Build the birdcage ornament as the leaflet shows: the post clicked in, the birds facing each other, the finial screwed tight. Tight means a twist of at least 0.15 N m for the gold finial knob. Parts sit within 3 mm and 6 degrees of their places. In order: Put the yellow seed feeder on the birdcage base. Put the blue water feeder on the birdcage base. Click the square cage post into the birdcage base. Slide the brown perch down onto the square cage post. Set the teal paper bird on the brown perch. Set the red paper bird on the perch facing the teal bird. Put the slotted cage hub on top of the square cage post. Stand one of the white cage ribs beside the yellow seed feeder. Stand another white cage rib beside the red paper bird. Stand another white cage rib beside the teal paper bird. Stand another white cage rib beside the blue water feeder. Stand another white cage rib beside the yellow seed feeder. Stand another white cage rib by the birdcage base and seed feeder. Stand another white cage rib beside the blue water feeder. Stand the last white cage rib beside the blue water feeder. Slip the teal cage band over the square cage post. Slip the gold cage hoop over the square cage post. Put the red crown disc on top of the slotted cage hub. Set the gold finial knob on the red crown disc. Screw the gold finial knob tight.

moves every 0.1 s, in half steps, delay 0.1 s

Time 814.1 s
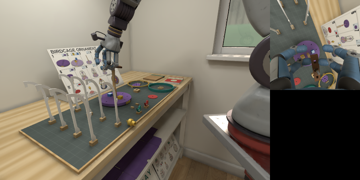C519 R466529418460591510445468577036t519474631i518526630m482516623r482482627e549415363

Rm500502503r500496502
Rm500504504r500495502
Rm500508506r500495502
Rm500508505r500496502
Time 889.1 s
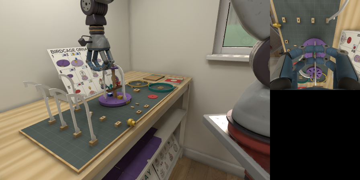C519 R465533410500600500416500554000t519493628i518505628m482507630r482493630e535423366

R500508500
Rt500498501
R500500500t500506496i500491494m500488492r500512492
Rt500514491i500480486m500478484r500522484
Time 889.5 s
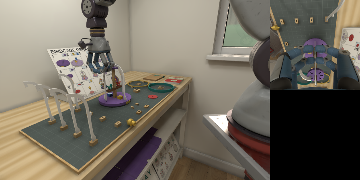C519 R465534410500600500417500556000t519491628i518506628m482507630r482493630e534423366

Rt500517488i500477481m500474478r500526478
Rt500513492i500482486m500476481r500524481
R500500500500498500500t500508495i500486491m500481487r500519487
R501502498500496500500t499504498i500492495m500486491r500514491
R501504498t499500500i500498499m500492496r500508496
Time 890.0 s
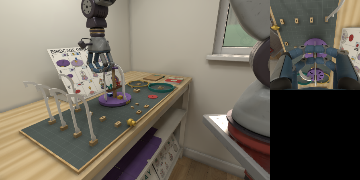C519 R465534410500600500417500555000t519494627i518505627m482507630r482493630e534423366

R499506497t500495502i500504502m500498499r500502499
R500508500
R500510500
Rt500505497i500493496m500490494r500510494
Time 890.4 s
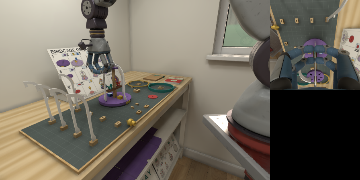C519 R465535409500600500416500555002t519490629i518508628m482508630r482492630e534423366

Rt500513492i500482488m500480486r500520486
R500500500t500518488i500476481m500474478r500526478
Rt500512492i500483487m500477482r500523482
Rt499507496i500488492m500482488r500518488
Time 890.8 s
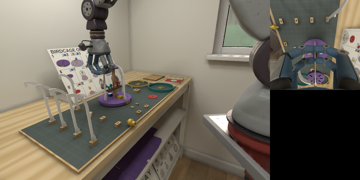C519 R465536409500600500416500555000t519494627i518504627m482507630r482493630e534423366

R500504500t499503498i500493496m500487492r500513492
R500508500500502500500t500499500i500499499m500493496r500507496
R500510500t500495502i500504502m500498499r500502499
R500510500i500505502
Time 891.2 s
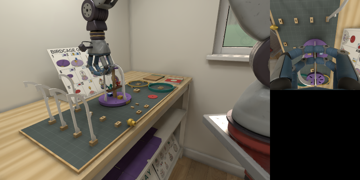C519 R465537409500600500417500555000t519491628i518505627m482507630r482493630e533424366

R500508500
Rt500505497i500493496m500490494r500510494
Rt500513492i500482488m500480486r500520486
Rt500518488i500476481m500474479r500526479
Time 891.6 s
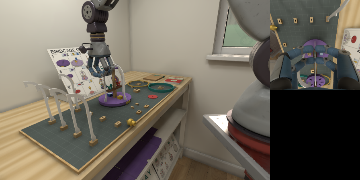C519 R465538409500600500417500555000t518492627i518505627m482507630r482493630e533424367

Rt500514490i500480484r500526479
Rt500509494i500485489m500479484r500521484
Rt500498500i500499498m500492494r500508494
Rt500489503i500512503m500505500r500495500
Rt500487504i500515504m500508501r500492501
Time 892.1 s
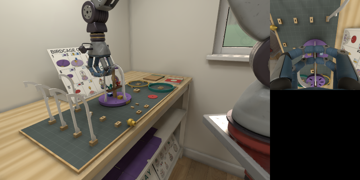C519 R465538409500600500417500555000t518492627i518505626m482507630r482493630e533424367

Rt500491503i500513504m500509502r500491502
Rt500497501i500506502r500494501
Rt500501500i500501500m500502500r500498500
Ri500499500
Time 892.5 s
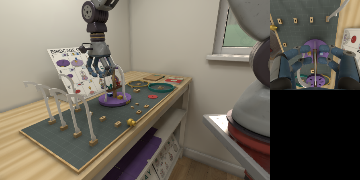C519 R465538409500600500417500555019t518482630i518518630m482516631r482484631e533424367

Rr500501500
Rt500501500i500498500
hold
Rt500501500
hold
R497494495t500501500i500499500
R495486490
R488470484500494500500
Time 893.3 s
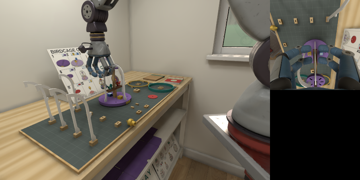C519 R464537409500600500417500555015t518484630i518516630m482515630r482485631e533424367

R481460479500484500500
R476458478500462500500
R475466480500440500500
R475478486497416501500
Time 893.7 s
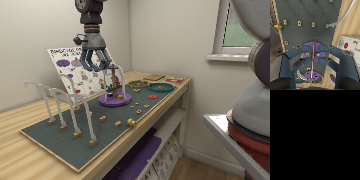C519 R460529405500600500408500539015t518485630i518515630m482515630r482485631e534422363

R473488492497400501500
R472496495498392499500
R472498495498390499500
R472500495498390499500
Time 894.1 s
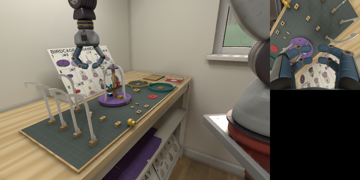C519 R455527403500600499405500470015t518485630i518515630m482515630r482485631e531424363

R475496494498390499500
R473496494499388497500
R473498494499388497500
R473498494499390497500
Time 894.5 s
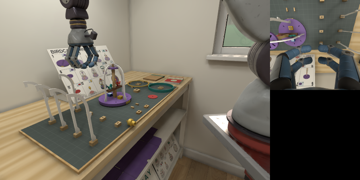C519 R449526402503600498455500411015t518485630i518515630m482515630r482485631e527427363

R475498494501390498500
R473496494501390498500
R473496494501390498500
R474498496500396500500
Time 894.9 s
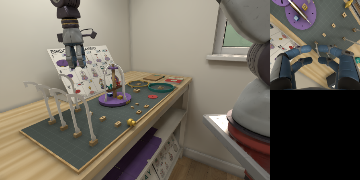C519 R444526400505600501531500405015t518485630i518515630m482515630r482485631e523430363

R478498495500406500500
R485498495501428498500
R489500496503450499500
R494500500502474501500
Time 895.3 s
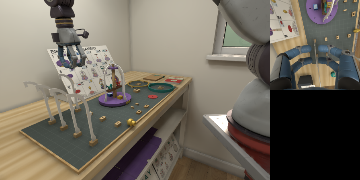C519 R440525399504600504579499439015t518485630i518515630m482515630r482485631e520431362

R498500499
hold
hold
R500508500
R500520500
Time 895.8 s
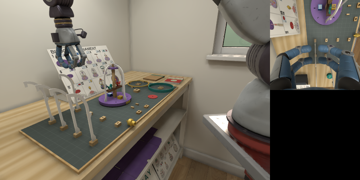C519 R439525399503600505584500445015t518485630i518515630m482515630r482485631e520431361

R500536500497498501500
R503546499
R502550501
R500546500t500501500i500499500m500499500r500502500
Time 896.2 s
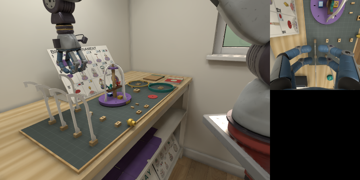C519 R439532399503600504584500446015t518485630i518515630m482515630r482485631e519433362

R500534500t500505500i500496500m500495500r500505500
R500518500
R500506500t500504500i500495500m500495500r500505500
Rt500503500i500495500m500495500r500505500
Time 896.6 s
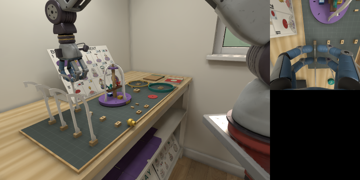C519 R439539399503600504584500446008t518488630i518513630m482512630r482489631e517435363

Rt500503500i500495500m500495500r500505500
Rt500503500i500495500m500495500r500505500
Rt500504501i500496501m500501500r500500499
R500494500t500504500i500497500m500501499r500500499
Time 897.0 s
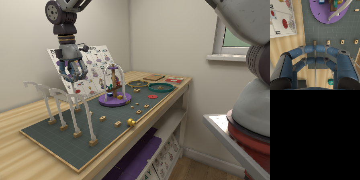C519 R439539399503600504584500446000t518492630i518507631m482508631r482493632e517435363

R500488500500502500500t500501499i500497498m500495497r500505497
R500476500500510500500t500500498
R500468500500520500500t500501498i500496497m500494498r500506498
R500460500500542500500
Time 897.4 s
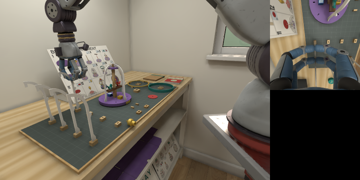C519 R439537399503600504583500444000t518493631i518506631m482508630r482493631e517434363

R500458500500566500500
R499456504500588500500
R500460506500600500500
R503470516499604502500
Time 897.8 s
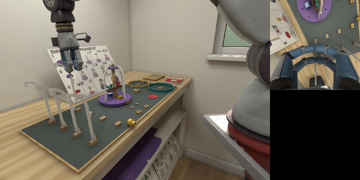C519 R439528399504600503552500414000t518493630i518506630m482508631r482493631e519433362

R505478525499606502500
R506488535499608502500
R508496542500608500500
R509500545500606500500
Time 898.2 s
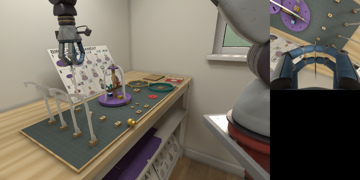C519 R440523404503600499479500402000t518493630i518506630m482508631r482493631e520433365

R508500547499606502500
R508502547501606503500
R508500547502606501500
R507500544502606501500
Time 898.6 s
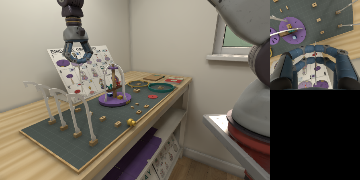C519 R442523414501600498417499444000t518493630i518506630m482508631r482493631e521434370

R509500545500608500500
R509500545502608501500
R509502545502606501500
R512504542503606499500
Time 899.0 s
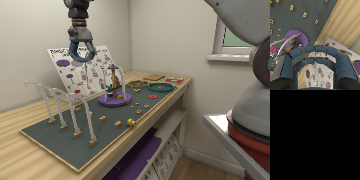C519 R444523423499600498401500517000t518493630i518506630m482508631r482493631e522436375

R518508537501608498500t500501499i500498499
R525510529500608500500
R531514522502606501500
R536516520503606499500
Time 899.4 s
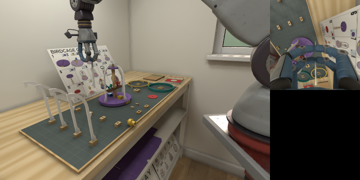C519 R448525431499600499449500586000t518493630i518506630m482508631r482493631e524436378

R539520516501606498500
R537520516501604498500
R536520513501598498500
R529522513500580500500
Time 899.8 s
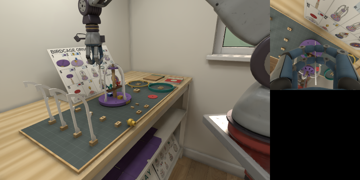C519 R455528434500600500512500599000t518492630i518506630m482508631r482493631e526435379

R522522509500560500500
R511520505500534500500
R506514502500516500500
hold
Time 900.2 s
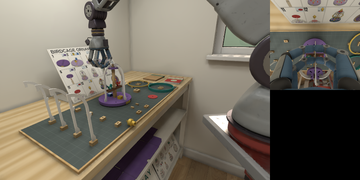C519 R459533436500600500554500584000t518492630i518506630m482508631r482493631e528435381

R500502500
Ri500497499
hold
hold
R499500497500496500500t500502499
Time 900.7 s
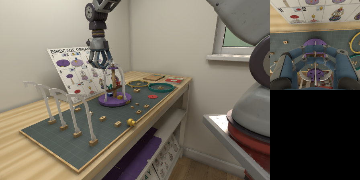C519 R459534436500600500555500583000t518492630i518505630m482508631r482493631e528435381

R497502495500492500500i500498498
R499504496t500501499
R501506498
R500508500i500498499
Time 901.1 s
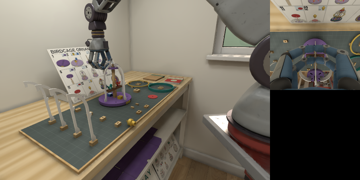C519 R459534436500600500552500585000t518492630i518505630m482508631r482493631e527435381

R500510500
hold
hold
hold
